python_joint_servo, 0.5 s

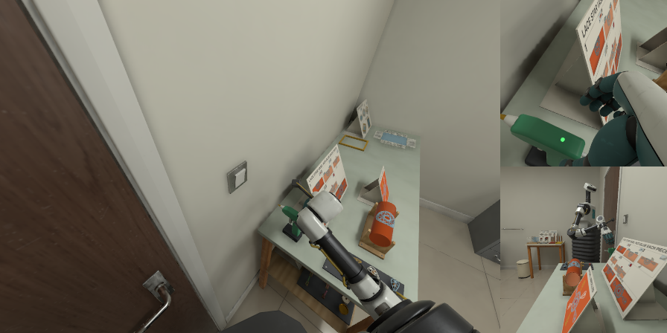R joints -7 35 126 3 -88 83, 407 -394 215, 30 15 -94, 48 -88 1, 70, tips 15 5 124, 21 89 126, 4 89 125, -12 90 122, -27 88 109. Torso joints 433. Base. Camera 72 -35 769, 75 -27 -61, -34 -94 0
arm.servo_j([-0.128, 0.605, 2.196, 0.045, -1.532, 1.445])
arm.gripper.move(0.070)
arm.move_thumb(0.015, 0.005, 0.124)
arm.move_index(0.021, 0.089, 0.126)
arm.move_middle(0.004, 0.089, 0.125)
arm.move_ring(-0.012, 0.090, 0.122)
arm.move_little(-0.027, 0.088, 0.109)
torso.move(0.433)
base.move(0.000, 0.000, 0.000)

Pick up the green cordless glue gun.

arm.servo_j([-0.136, 0.570, 2.169, 0.020, -1.501, 1.446])
arm.move_thumb(0.015, 0.004, 0.124)
arm.move_little(-0.027, 0.092, 0.108)
